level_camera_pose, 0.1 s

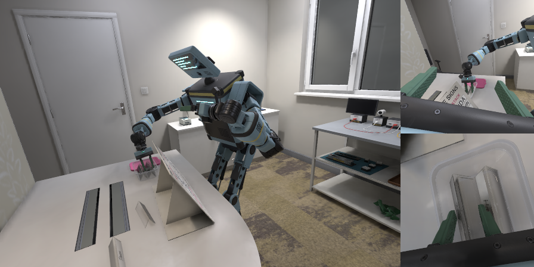R -371 539 1129, 29 89 -34, -91 14 -40, 42. L -46 157 872, -72 7 69, 66 39 65, 110. Base. Camera 580, -2 29 96, 100 8 0
R407635532529589466409514460042 L488539468428507569566539565110 B500500500

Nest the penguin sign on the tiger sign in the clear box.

R407635532529589466409514460040
